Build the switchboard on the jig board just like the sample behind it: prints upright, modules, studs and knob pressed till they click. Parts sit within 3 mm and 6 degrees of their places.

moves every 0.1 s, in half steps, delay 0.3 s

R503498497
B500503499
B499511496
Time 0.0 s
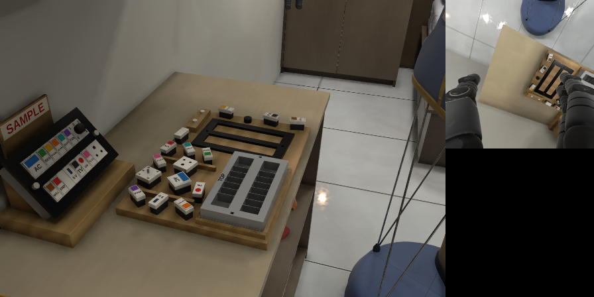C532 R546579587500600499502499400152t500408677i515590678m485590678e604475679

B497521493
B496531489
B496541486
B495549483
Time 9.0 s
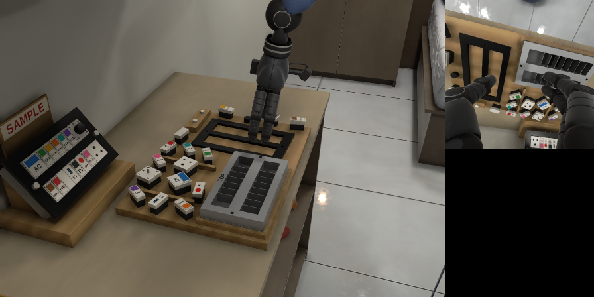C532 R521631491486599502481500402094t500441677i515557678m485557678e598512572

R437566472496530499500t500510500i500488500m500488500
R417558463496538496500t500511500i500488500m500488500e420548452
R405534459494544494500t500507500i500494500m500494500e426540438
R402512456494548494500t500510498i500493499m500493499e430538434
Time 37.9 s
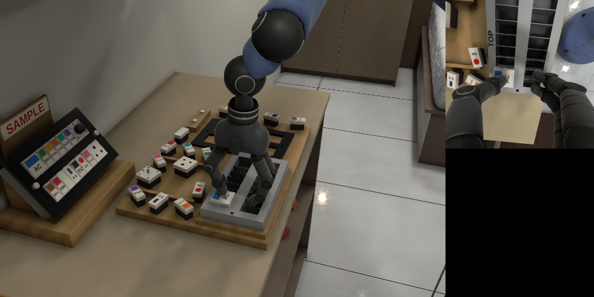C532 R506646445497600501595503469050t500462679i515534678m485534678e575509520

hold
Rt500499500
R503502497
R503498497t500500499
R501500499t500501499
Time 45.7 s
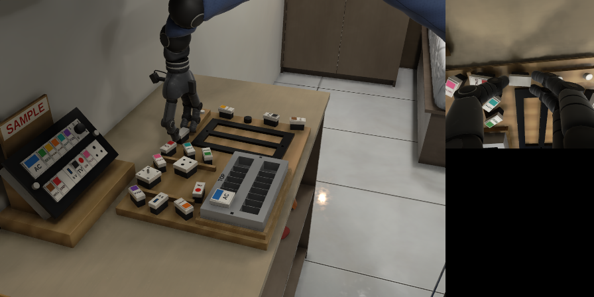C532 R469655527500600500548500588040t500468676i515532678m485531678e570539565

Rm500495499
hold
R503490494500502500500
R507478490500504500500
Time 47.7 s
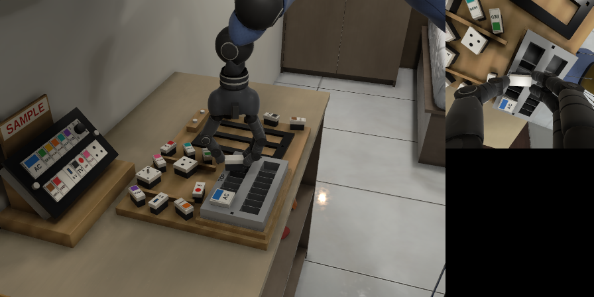C532 R507641467499600501600501495039t500469676i515532678m485531678e571527552

R529500452499524499500e496490473
R516504476499512499500e502486482
R506506492e502494493
R501506499
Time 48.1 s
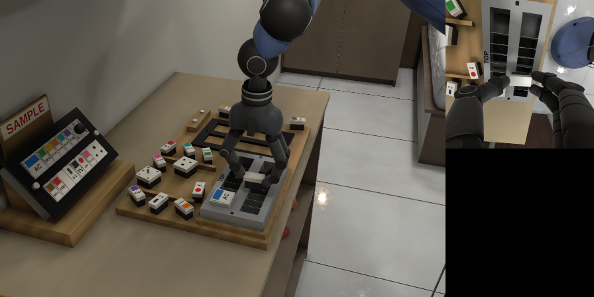C532 R516642452500600500595500469039t500469676i515532678m485531678e568526544

R501504499
hold
hold
hold
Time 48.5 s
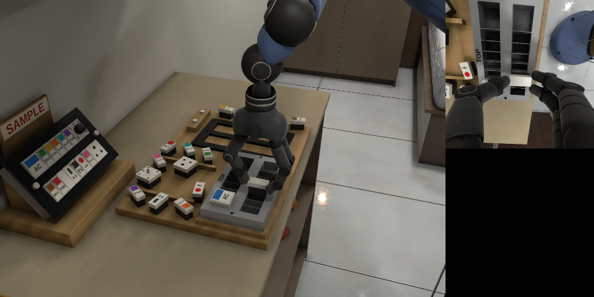C532 R516643451500600500594500467039t500469676i515532678m485531678e569525543

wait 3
R499498499501502501500t500509498i500491498m500493499
R497500497501504501500t500512497i500488497m500491498
R499508496t500513496m500490497
R500514497501502499500t500514496i500488496
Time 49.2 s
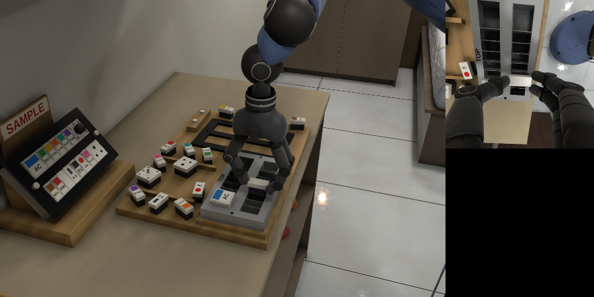C532 R516643451500600500594500466039t500469676i515532678m485531678e568525543

R500516497
R500516497500502500500
R503518500
R503522500
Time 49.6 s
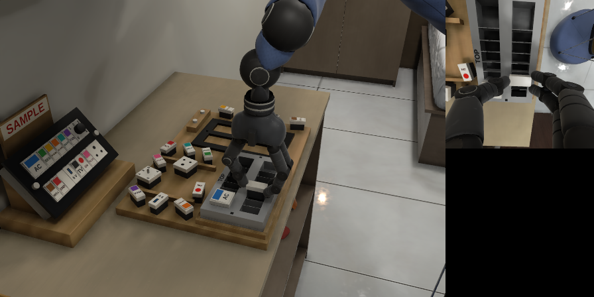C532 R516646451500600500594500465038t500470676i515531677m485530677e567527542

Rt500514496i500489499
R503518503
hold
Ri500484496m500499500
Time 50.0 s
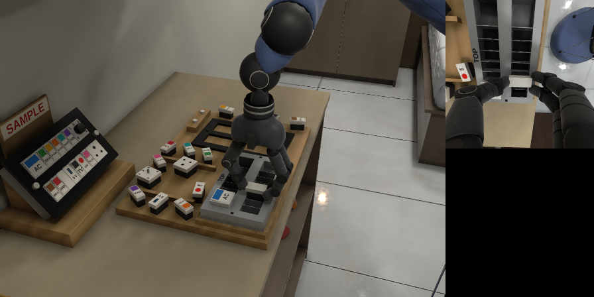C532 R515647450500600500593500464038t500470676i515531677m485529677e566528542

Rt500508498m500498500
hold
hold
R501496499t500508498i500487497
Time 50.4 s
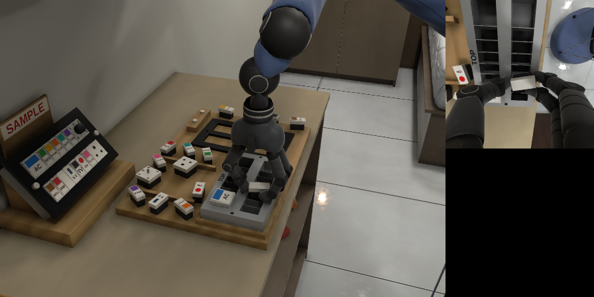C532 R516649451500600500593500464030t500475675i515533678m485522675e566529542

R501492499t500507499i500488498m500500501
R500490497t500506499i500489498m500501501
R499490499t500505499m500502501
R494494503t500503499i500491498m500503501
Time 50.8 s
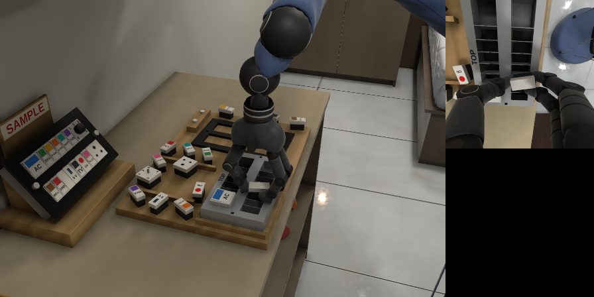C532 R516649451500600500593500464030t500474676i515532678m485521675e566529543

R489496508t500502499i500492498m500504501
R483498511t500501500i500493498m500505501
R480498514t500501500i500495499e500500500
R479498515t500502499i500493498m500502500
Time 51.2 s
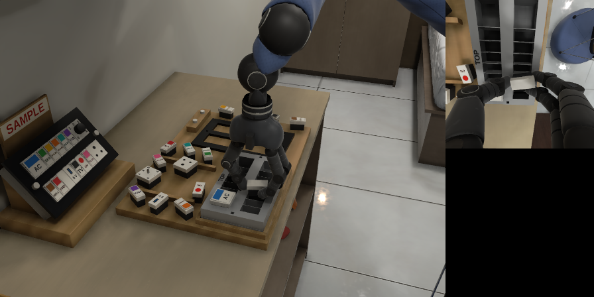C532 R514648452500600500593500464032t500473676i515532678m485523677e566528543

R479498512t500505499i500492498m500499500
R484498510t500507498i500491498m500497499
R491498506501500501500t500509497i500489497m500495499
R497502503
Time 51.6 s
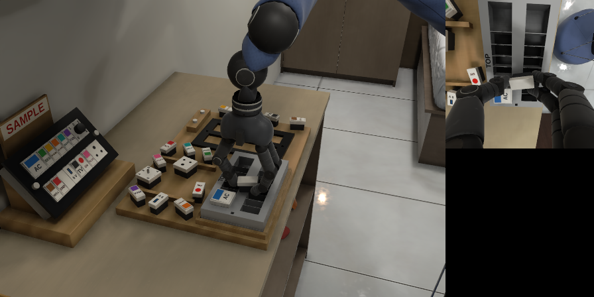C532 R510647455500600500593500464035t500471677i515531678m485527677e567528543

R500506500t500508498
R501506499t500506499i500490498m500499500
Ri500491498m500501500
R501502496t500504499m500502500
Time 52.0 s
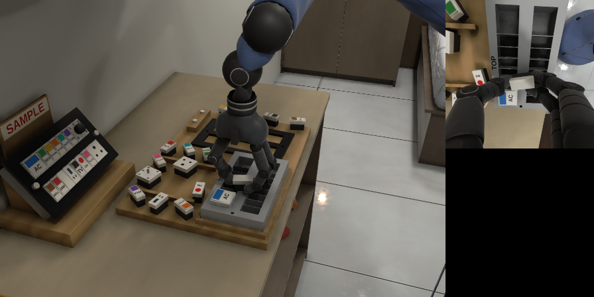C532 R507648457500600501593500464031t500473676i515531678m485522676e566529544

Rt500503500i500494499
Rt500501500i500498500m500500501
R501496499t500499500i500502500m500499500
Rt500498500i500503500m500501500
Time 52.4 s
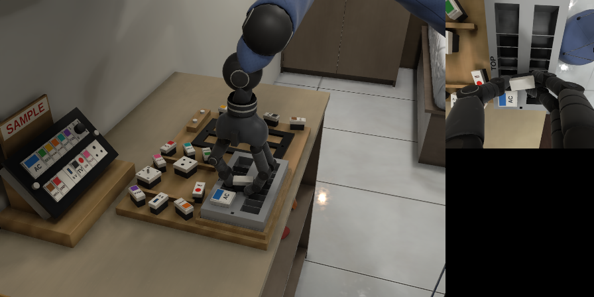C532 R508649457500600501593500464031t500473676i515530678m485523676e566529543

Rt500496500i500504500m500503500
Rt500495500i500505500m500505500
Rt500487500i500512500m500515501
Rt500486500i500512500m500518501
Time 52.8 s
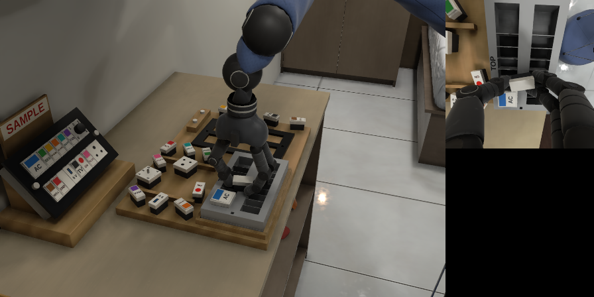C532 R508649457500600501593500464034t500471677i515532678m485523677e566529543

Ri500508500
Rt500494500i500503500
Rm500504500
hold
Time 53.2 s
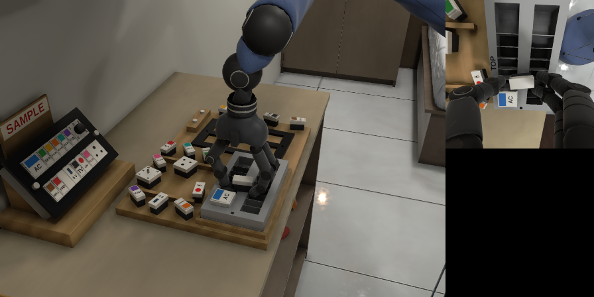C532 R507649457500600501593500464060t500458677i515544678m485538678e566529543

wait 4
R501492499
R501484499
R501472499
R503464497t500504500i500496500m500496500
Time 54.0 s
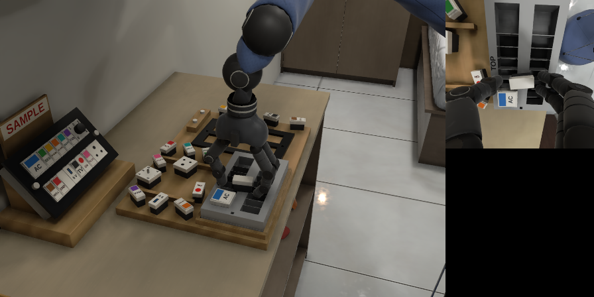C532 R507649457500600501593500464067t500454677i515545678m485544678e566529543

R503468497500496500500t500505500i500495500m500495500
R503476497500490500500t500505500i500495500
R507480499500480500500t500505500i500495500m500495500
R510482499499472499500t500503499i500498500m500498500e511484500
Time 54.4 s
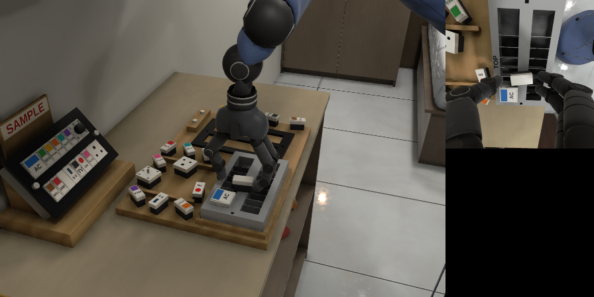C532 R508644457500600501593500464067t500455677i515544678m485544678e568527544

R510486499499474499500t500507498i500495499m500495499
R507490499500480500500t500503500i500498500m500499500
R504494499500490500500t500506499i500495499m500495499
R501496499500496500500t500497501i500500501m500501501
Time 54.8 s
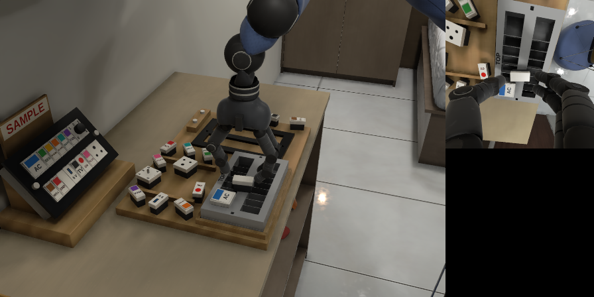C532 R509640457500600500598500478055t500461677i515539678m485538678e570523544

hold
Rm500502501
Ri500501500
hold
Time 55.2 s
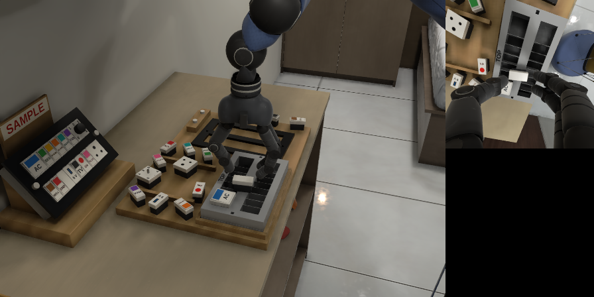C532 R509639457500600500599500487047t500466676i515535678m485535677e571522544

hold
R500502497500508500500
R499510499500512500500
R499522499500510500500
R499528499501506501500t500504500i500495500m500496500
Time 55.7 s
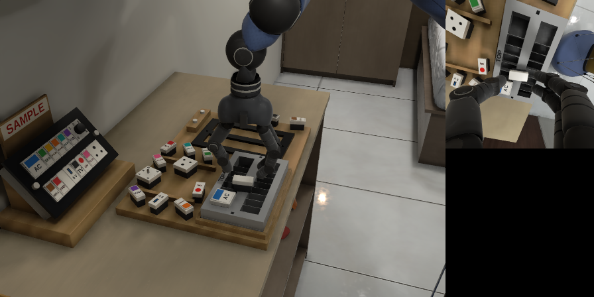C532 R509639457500600500599500487053t500462677i515537678m485537678e571522544

R501524499t500505500m500495500
R503514497500500500500t500505500i500495500m500495500
Rt500505500i500495500m500495500
R501500499t500505500i500495500m500495500
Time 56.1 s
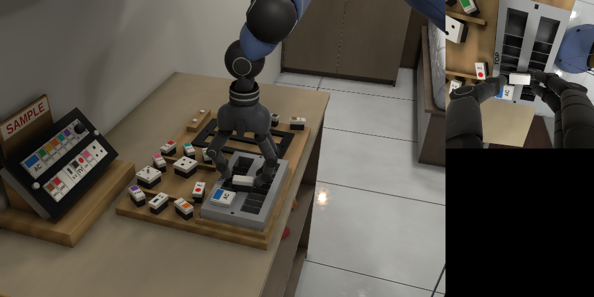C532 R509644457500600500598500480049t500463677i515535678m485535678e569525544

Rt500502500i500498500m500499500
Rt500504499i500497499m500497499
Rt500507497i500495498m500495498
hold
Rt500508498i500493499m500494499
Ri500493499
R510490487500506500500
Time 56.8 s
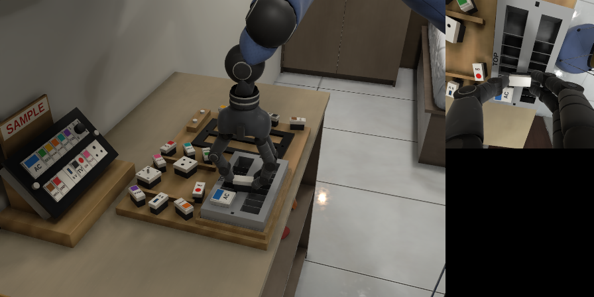C532 R509646457500600500598500480040t500468676i515531678m485530678e568526544

R525476474500514500500
R535476467501518501500e504488487
R533486468500516500500
R522498476500512500500
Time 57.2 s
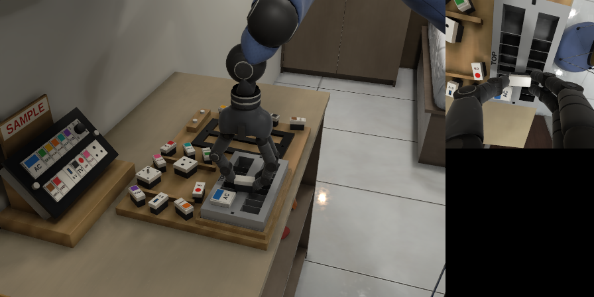C532 R510644456500600500597500477039t500468676i515530678m485530678e568526544

R510508490
R504508496
hold
hold
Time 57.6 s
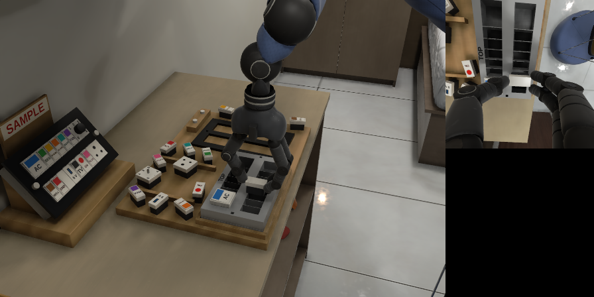C532 R516642450499600500594501467039t500468676i515530678m485530678e569525542

hold
hold
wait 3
R499500499500500497500t500512497i500490498m500491498
R499504499500500494500t500514496i500489497m500490497
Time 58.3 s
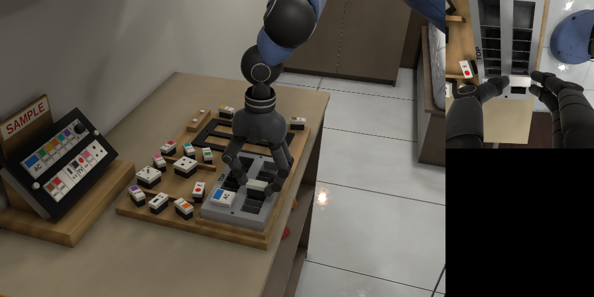C532 R516643450500600500594500467039t500468676i515530678m485530678e568525542

R499512499m500489497
R501516499500500497500i500489497
R501518499
R501518499
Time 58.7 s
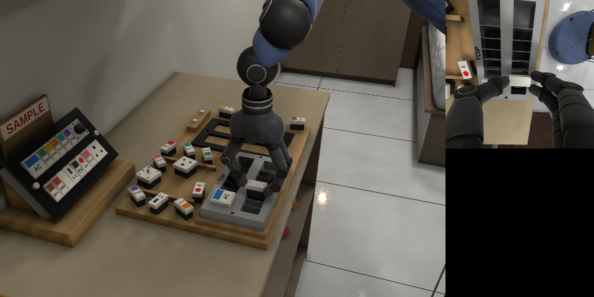C532 R515645450502600500594498467039t500469676i515530678m485530678e567527542

R501512499
R501510499
hold
hold
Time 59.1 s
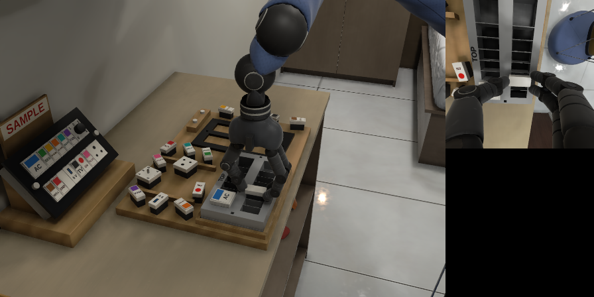C532 R515648450503600499594497467038t500469676i515530678m485529678e566529542

hold
hold
Rt500507499i500494499m500495499
R501496499t500501500i500499500m500499500
R501490499t500499500i500502500m500502500
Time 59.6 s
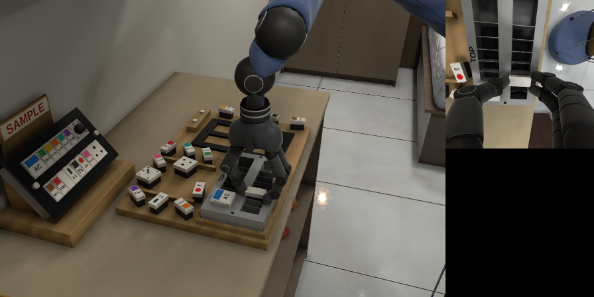C532 R515649450503600499594497467038t500469676i515530678m485529678e565529542

R503482497t500498500i500503500m500503500
R507474496t500498500i500503500
R516474493500500503500t500498500m500502500
R530484488m500502500e510486502
R541494485500500503500t500499500
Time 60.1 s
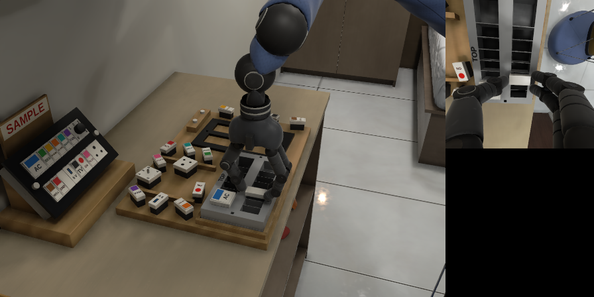C532 R516646450503600499594497467044t500466677i515533678m485532678e566528542

R538498485501500504500t500499500
R530500488
R517504492
R506508497
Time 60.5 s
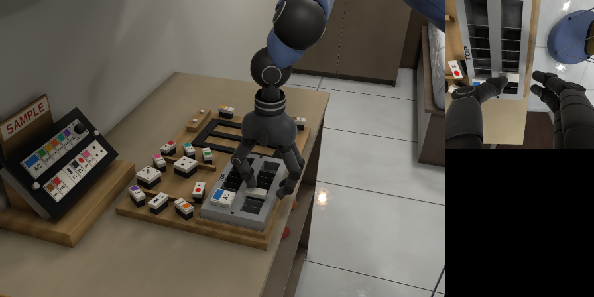C532 R522644448501600499594499467046t500465677i515534678m485534678e568525542

R501514499
R500518497
R500526497
R499534499t500498501
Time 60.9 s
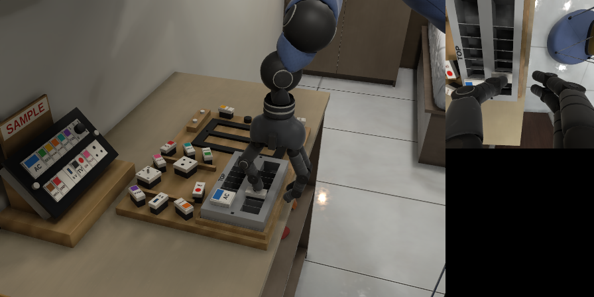C532 R525646447500600500594500467046t500465676i515534678m485534678e568526543

R499536499t500496502
R500530497
R503528497t500494504
R504524499t500492504
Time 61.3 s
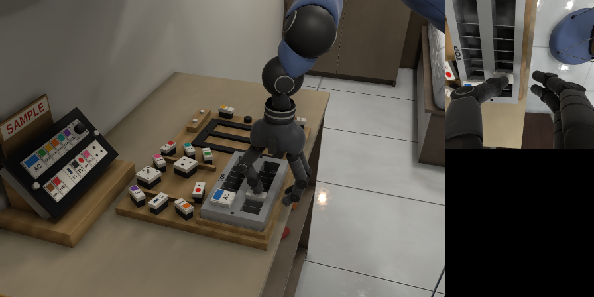C532 R524648447498600501594502466044t500468674i515534678m485534678e567527542

R506514497
R506502497t500491505
R506498497t500491504
R503496497
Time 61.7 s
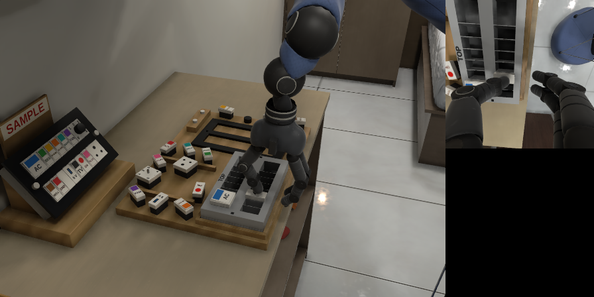C532 R524648447497600501594504466044t500467675i515534678m485534678e567527542

Rt500492502
hold
Rt500496500
hold
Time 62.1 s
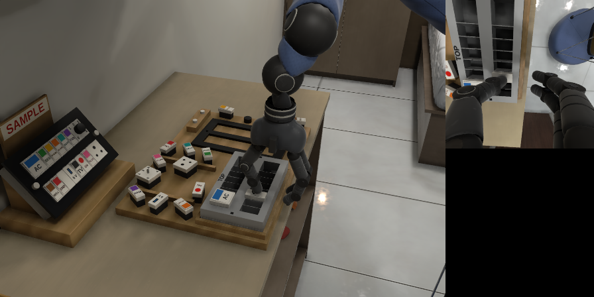C532 R525647447499600500594501467049t500462678i515534678m485534678e567527542

R501500499t500507499i500495500m500496500
R497490500500506500500t500508499m500495500e503496500
R489482500500516500500t500509499i500495500m500495500e503494497
R470484498500540500500t500508499i500495500m500495500e493508496
R451492498500564500500t500503499i500499500m500499500e480522491
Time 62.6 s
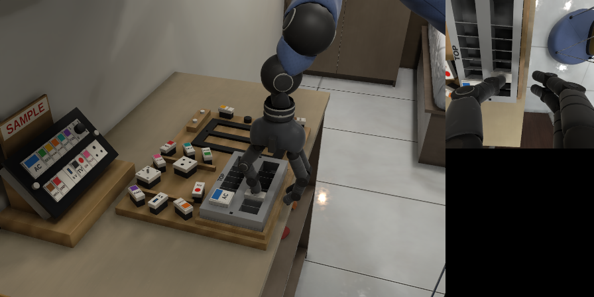C532 R525647447500600500594500466047t500463678i515532678m485533678e568526543

R434498497500582500500t500507498i500495499m500496499e473530487
R424498499500592500500t500503499i500498499m500499499e484510471
R422498500501598501500t500507498i500494499m500495499e485508467
R424496499501598501500t500499501i500500501m500499501e479516467
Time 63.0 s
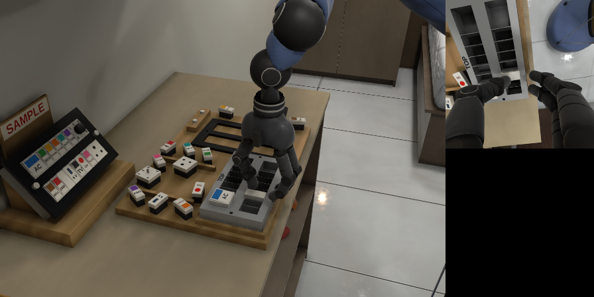C532 R516644447500600500575500434034t500471677i515527678m485528678e565529541

R422498500501598501500t500503500i500498500m500498500e482510462
R421500501501598501500t500497502i500502501m500501501e479518461
R422498500501598501500t500498500e481514457
R425500500501594501500e479518459
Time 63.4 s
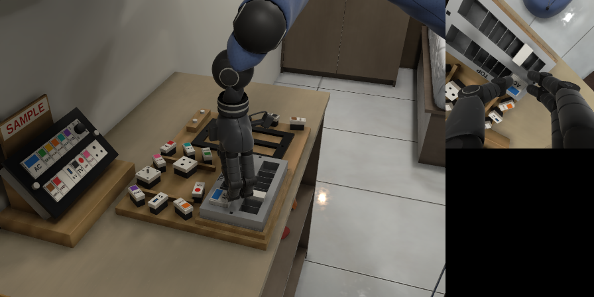C532 R499644448501600500511500401026t500476676i515524678m485525678e561531532

R436496497501578504500i500501500e481520466
R455500499500560503500t500499500e489508469
R475506500501536501500e495502477
R492512497501514501500e493510490
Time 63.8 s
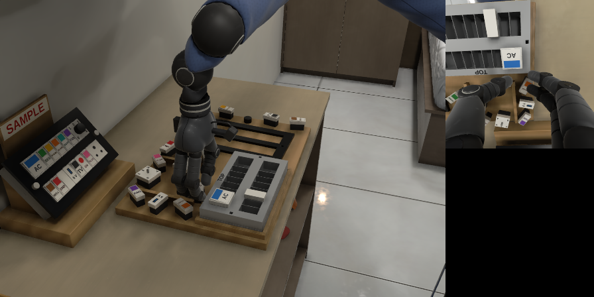C532 R483644448501600500449501414029t500474676i515525678m485526678e558533525

R500514497
R501510499
R501504499
hold
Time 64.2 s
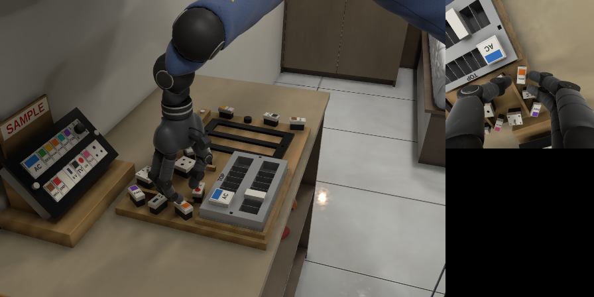C532 R476646448501600500425501434030t500473676i515526678m485526678e556535521

hold
hold
hold
R497504497
R494512497
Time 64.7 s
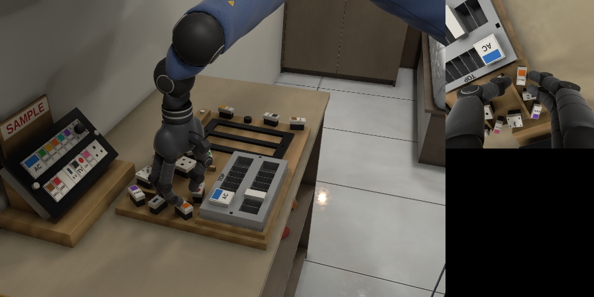C532 R476648448500600500425500433030t500473676i515526678m485526678e556535521

R496522499
R499530499t500503500i500495500m500496500
R500528497t500509500m500495500
R500520497t500504500i500494500m500495500
R503510497t500504500i500494500m500495500
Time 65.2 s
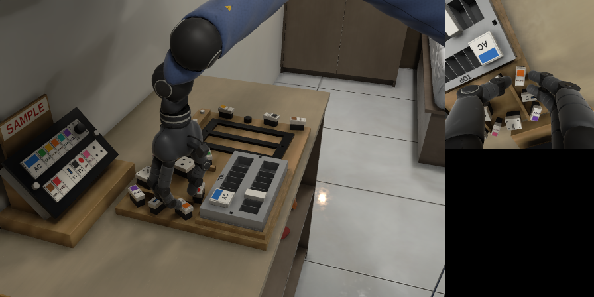C532 R475651448501600500425501433030t500473676i515526678m485526678e555537520

Rt500499500i500499500m500495500
Rt500502499i500499499m500499499
Rt500505498i500497498m500498498
Rt500509497i500494498m500496498
